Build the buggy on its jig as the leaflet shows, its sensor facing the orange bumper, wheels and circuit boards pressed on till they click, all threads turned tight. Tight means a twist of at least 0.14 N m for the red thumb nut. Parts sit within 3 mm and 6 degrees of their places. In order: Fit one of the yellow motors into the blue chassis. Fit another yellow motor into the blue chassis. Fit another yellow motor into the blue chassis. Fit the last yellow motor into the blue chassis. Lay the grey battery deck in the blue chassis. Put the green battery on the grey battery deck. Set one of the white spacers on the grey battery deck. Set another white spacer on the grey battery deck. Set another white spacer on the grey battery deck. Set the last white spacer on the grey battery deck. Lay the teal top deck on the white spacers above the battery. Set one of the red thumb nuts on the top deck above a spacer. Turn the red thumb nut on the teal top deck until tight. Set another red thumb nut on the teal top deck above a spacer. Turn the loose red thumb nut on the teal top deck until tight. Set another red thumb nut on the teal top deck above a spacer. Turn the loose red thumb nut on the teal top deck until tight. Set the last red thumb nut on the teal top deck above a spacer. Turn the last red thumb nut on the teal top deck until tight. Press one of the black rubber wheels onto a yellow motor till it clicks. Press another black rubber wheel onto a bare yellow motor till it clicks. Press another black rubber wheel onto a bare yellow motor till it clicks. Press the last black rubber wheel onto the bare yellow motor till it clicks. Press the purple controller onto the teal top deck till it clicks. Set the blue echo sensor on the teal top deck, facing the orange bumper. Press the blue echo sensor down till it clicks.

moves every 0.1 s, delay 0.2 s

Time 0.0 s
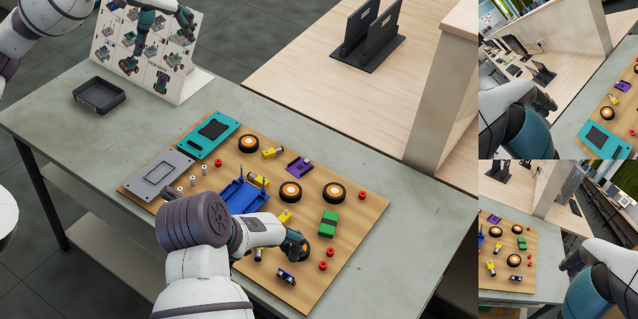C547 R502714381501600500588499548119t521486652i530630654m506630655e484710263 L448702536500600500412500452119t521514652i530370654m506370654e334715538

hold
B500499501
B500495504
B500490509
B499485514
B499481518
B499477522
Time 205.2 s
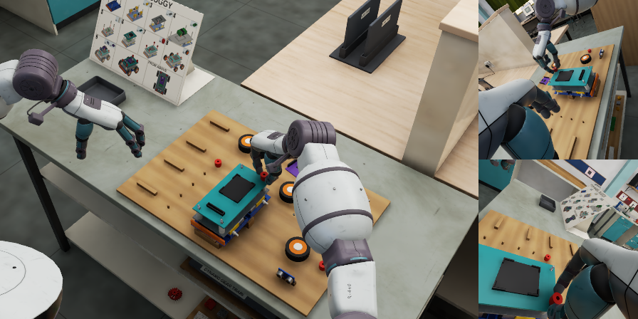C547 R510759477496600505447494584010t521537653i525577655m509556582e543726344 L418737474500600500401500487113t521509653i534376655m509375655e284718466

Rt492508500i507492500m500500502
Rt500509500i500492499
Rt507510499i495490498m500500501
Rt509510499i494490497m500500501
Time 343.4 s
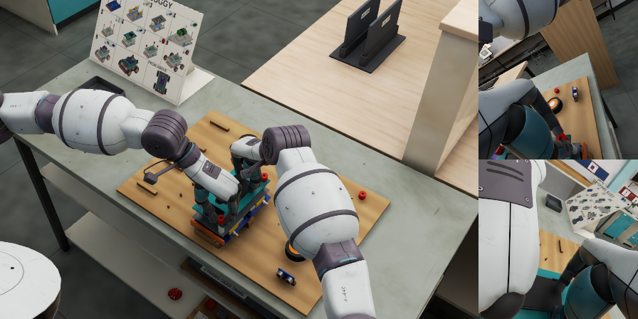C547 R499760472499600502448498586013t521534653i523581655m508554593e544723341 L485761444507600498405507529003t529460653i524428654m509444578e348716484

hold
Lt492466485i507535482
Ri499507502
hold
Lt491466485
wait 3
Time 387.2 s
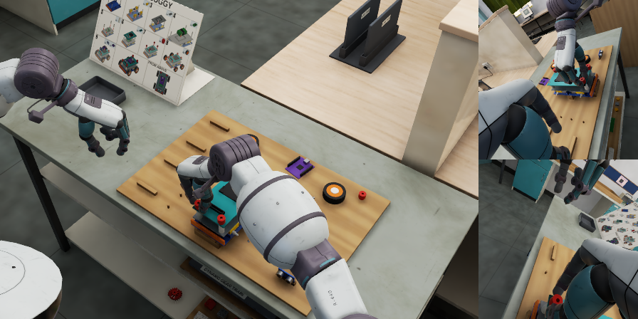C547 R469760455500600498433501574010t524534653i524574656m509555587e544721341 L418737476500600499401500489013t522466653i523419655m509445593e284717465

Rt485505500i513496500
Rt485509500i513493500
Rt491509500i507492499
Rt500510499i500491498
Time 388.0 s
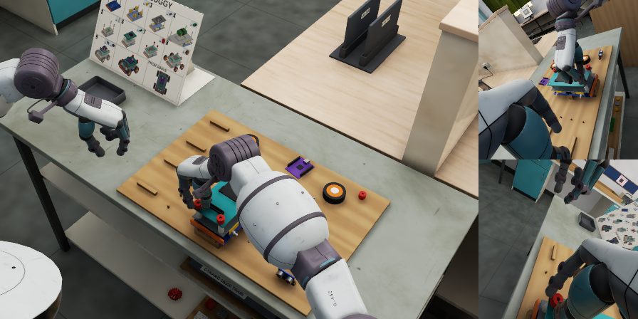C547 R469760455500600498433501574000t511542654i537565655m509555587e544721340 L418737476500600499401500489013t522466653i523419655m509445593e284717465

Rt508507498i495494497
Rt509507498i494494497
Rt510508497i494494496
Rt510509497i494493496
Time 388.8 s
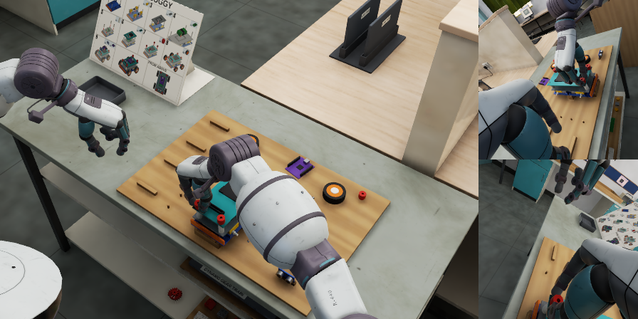C547 R469760455500600498433501574005t523537654i526571656m509555587e544721341 L418737476500600499401500489013t522466653i523419655m509445593e284717465

Rt499495499i499505499
Rt497496499
Rt492498500i505503500
Rt487503500i511498500
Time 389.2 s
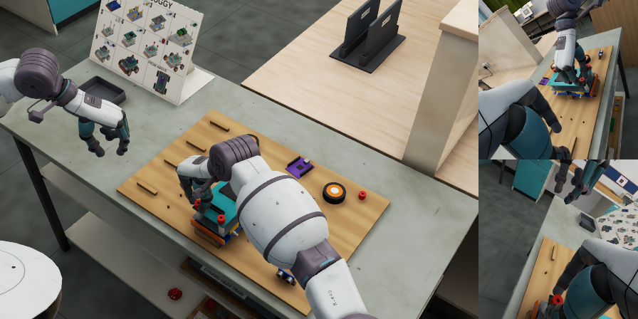C547 R469760455500600498433501574010t524534653i524574655m509555587e544721341 L418737476500600499401500489013t522466653i523419655m509445593e284717465

Rt485507500i514493500
Rt489509500i510492500
Rt497509500i503491500
Rt502512499i496490498
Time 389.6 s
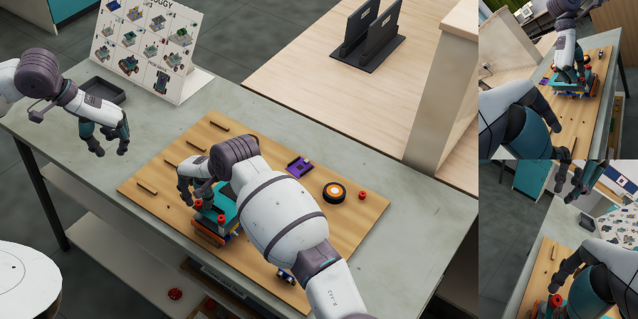C547 R469760455500600498433501574005t510537654i538570655m509555587e544721341 L418737476500600499401500489013t522466653i523419655m509445593e284717465

Rt506513498i494488497
Rt507508499i495493498
hold
Rt507506498i495495497
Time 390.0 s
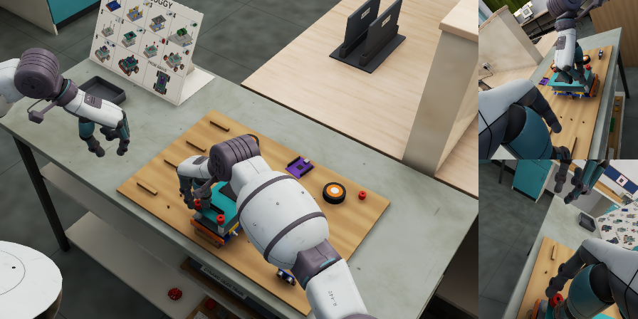C547 R469760455500600498433502574000t511542654i537563655m509555587e544721340 L418737476500600499401500489013t522466653i523419655m509445593e284717465

Rt508507498i495495497
Rt510507497i495495496
Rt510508497i494494497
Rt510509497i494493497
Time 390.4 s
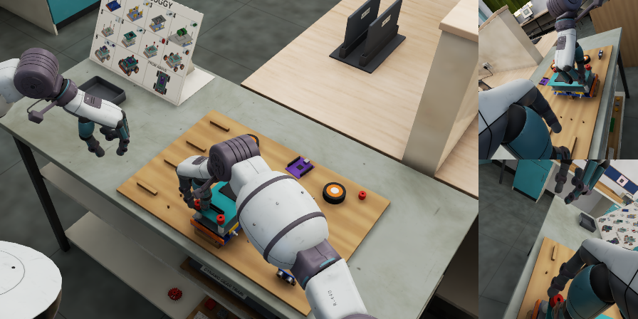C547 R469760455500600498433502574001t514540654i533566655m509555587e544721341 L418737476500600499401500489013t522466653i523419655m509445593e284717465

Rt509510497
R501500501t507512497
Rt501500499i498502500
Rt500497499i499505500
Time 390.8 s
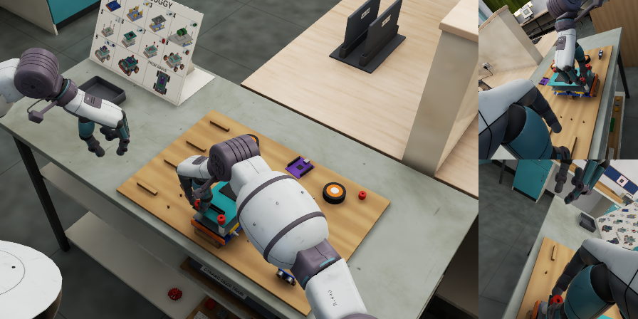C547 R469760455500600498433501574006t523537654i525570656m509555587e544721341 L418737476500600499401500489013t522466653i523419655m509445593e284717465

Rt499496500i499505500
Rt496498500i503503500
Rt489501500i509500500
Rt485506500i514495500
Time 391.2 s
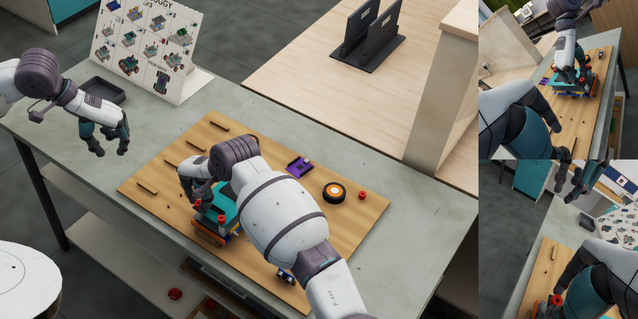C547 R469760455500600498433501574012t523533654i524575656m509555587e544721341 L418737476500600499401500489013t522466653i523419655m509445593e284717465

Rt486508500i513492500
Rt494509500i506492499
Rt500511499i498490498
Rt505513498i493489497
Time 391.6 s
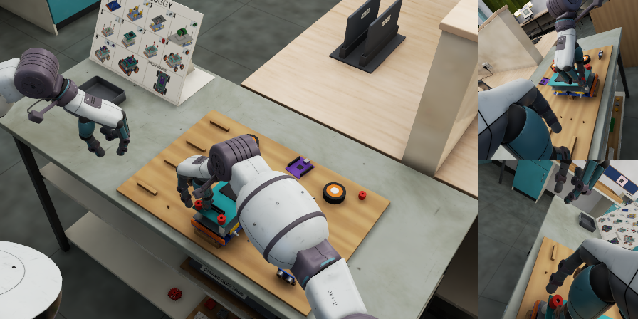C547 R469760455500600498433501574003t510538655i540568656m509555587e544721341 L418737476500600499401500489013t522466653i523419655m509445593e284717465

Rt507509499
hold
Rt508507498i496494497
Rt508507498i495494497
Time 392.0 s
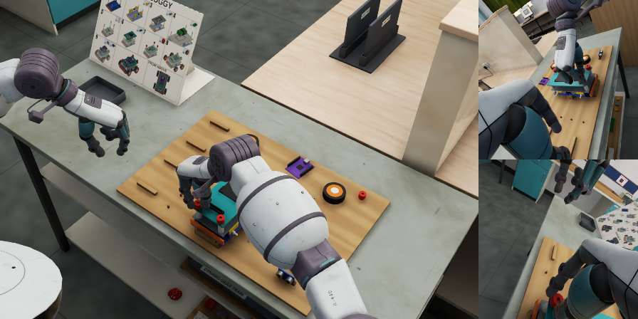C547 R469760455500600498433501574000t512542655i536565655m509555587e544721340 L418737476500600499401500489013t522466653i523419655m509445593e284717465

Rt509508497i494494497
Rt509508497i494493497
Rt509509497i495493497
Rt508510497i495492497
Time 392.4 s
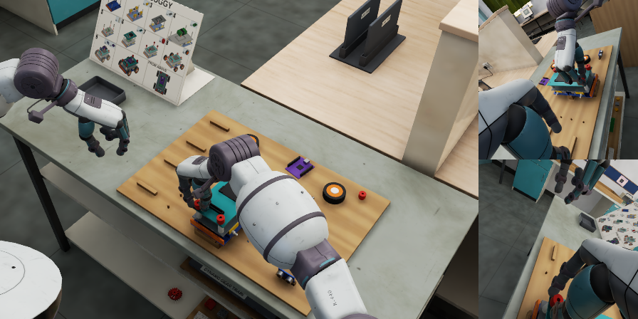C547 R469760455500600498433501574003t518538654i531569656m509555587e544721341 L418737476500600499401500489013t522466653i523419655m509445593e284717465

Rt507511497
Rt502500499i497501500
Rt500498499i499503500
Rt499496499i499506500
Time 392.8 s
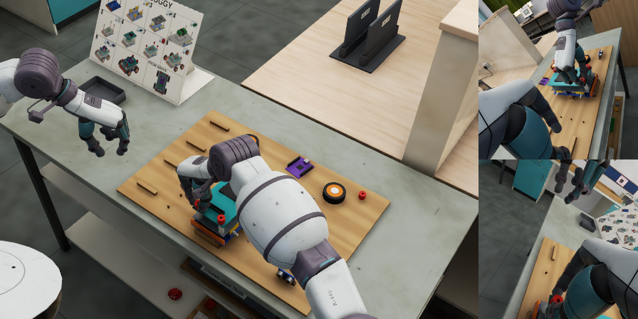C547 R469760455500600498433501574006t524537654i524570656m509555587e544721341 L418737476500600499401500489013t522466653i523419655m509445593e284717465

Rt497497500i501504500
Rt491500500i506501500
Rt486504500i513496500
Rt485508500i514493500
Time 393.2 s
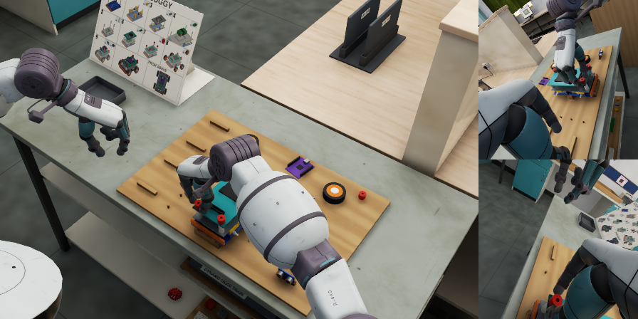C547 R469760455500600498433501574012t523533654i524575656m509555587e544721341 L418737476500600499401500489013t522466653i523419655m509445593e284717465

Rt490509500i509492499
Rt498510500i501491499
Rt503512498i495490497
Rt506513498i493489497
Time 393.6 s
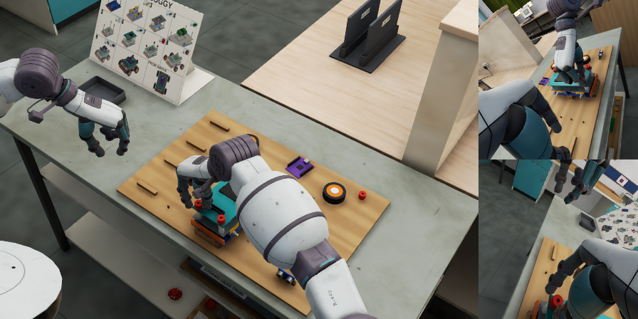C547 R469760455500600498433502574003t510538655i539568656m509555587e544721341 L418737476500600499401500489013t522466653i523419655m509445593e284717465

Rt507508499i495494498
Rt507507499
Rt508507498i496495497
Rt509507498i496495497
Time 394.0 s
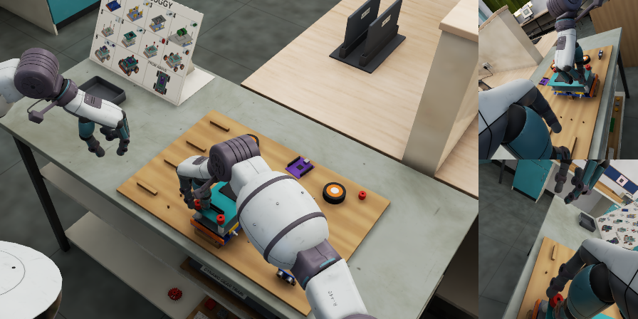C547 R469760455500600498433501574000t512541655i535564655m509555587e544721340 L418737476500600499401500489013t522466653i523419655m509445593e284717465

Rt510508497i495495497
Rt510509497i494494497
Rt509510497i494492497
Rt508511497
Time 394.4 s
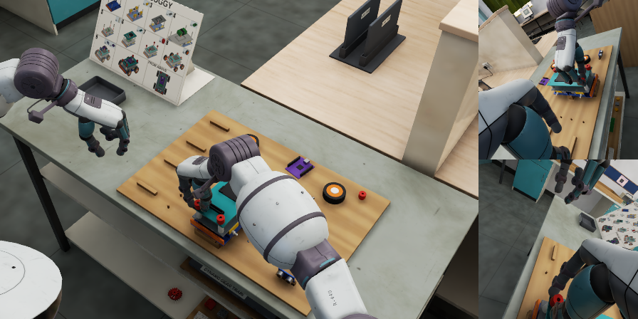C547 R469760455500600498433501574003t517538654i531569656m509555587e544721341 L418737476500600499401500489013t522466653i523419655m509445593e284717465

Rt507512497
Rt502499499i499502500
Rt500496499i499505500
Rt498496499
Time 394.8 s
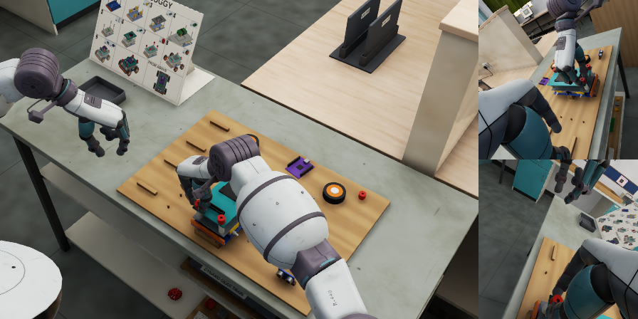C547 R469760455500600498433501574006t524537654i524571656m509555587e544721341 L418737476500600499401500489013t522466653i523419655m509445593e284717465

Rt494498500i504503500
Rt488502500i510499500
Rt485507500i514494500
Rt487509500i512492500
